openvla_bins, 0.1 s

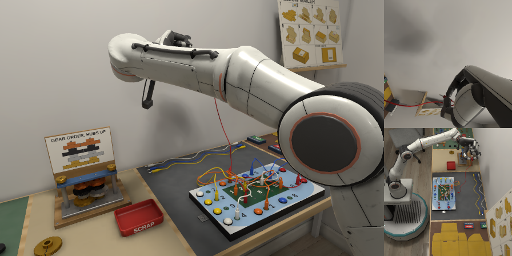R 34 -202 736, 89 -3 46, -42 -46 78, 0, tips 26 53 155, 26 77 157, 9 63 92, -14 60 82, -31 58 75. Base. Camera 419, -3 -95 -31

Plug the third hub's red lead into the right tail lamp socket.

135 137 129 125 131 132 0 128 128 128 128 128 128 128 128 128 128 128 128 128 128 128 128 128 128
